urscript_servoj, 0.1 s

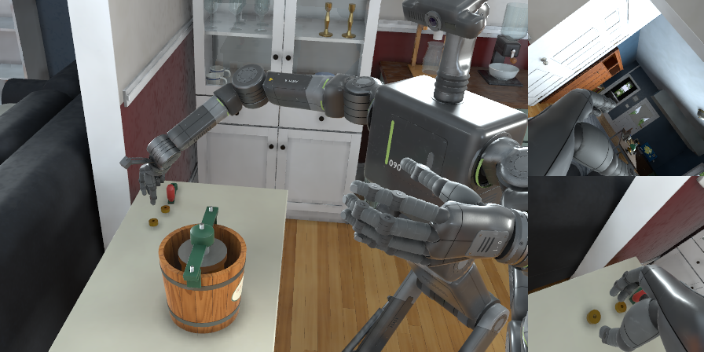R joints 79 67 -109 68 58 -68 114, 433 -645 120, 4 1 -100, -10 -100 -1, 46, tips 15 16 125, 24 77 125, 6 77 125, -10 40 66, -21 39 59. L joints 52 37 13 100 83 -65 72, 504 301 680, 25 -96 16, -96 -27 -11, 96, tips 15 12 123, 21 -106 124, 4 -106 125, -13 -107 122, -28 -104 102. Torso joints 336. Base. Camera 897 631 964, -49 -71 -50, -83 55 4
servoj([1.3867, 1.1720, -1.9077, 1.1837, 1.0090, -1.1846, 1.9847]) # right
rq_move(134) # right
set_thumb([0.015, 0.016, 0.125]) # right
set_index([0.024, 0.077, 0.125]) # right
set_middle([0.006, 0.077, 0.125]) # right
set_ring([-0.010, 0.040, 0.066]) # right
set_little([-0.021, 0.039, 0.059]) # right
servoj([0.9123, 0.6501, 0.2294, 1.7536, 1.4567, -1.1274, 1.2593]) # left
rq_move(0) # left
set_thumb([0.015, 0.012, 0.123]) # left
set_index([0.021, -0.106, 0.124]) # left
set_middle([0.004, -0.106, 0.125]) # left
set_ring([-0.013, -0.107, 0.122]) # left
set_little([-0.028, -0.104, 0.102]) # left
set_torso([0.336])
set_base([0.000, 0.000, 0.0000])

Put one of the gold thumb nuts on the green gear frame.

servoj([1.2797, 1.0536, -1.9217, 0.9791, 1.0900, -1.1287, 1.9995]) # right
set_index([0.024, 0.076, 0.126]) # right
set_ring([-0.010, 0.040, 0.067]) # right
set_little([-0.021, 0.040, 0.059]) # right
servoj([0.9094, 0.6492, 0.2312, 1.7547, 1.4577, -1.1266, 1.2575]) # left
set_base([0.000, 0.000, 0.0006])
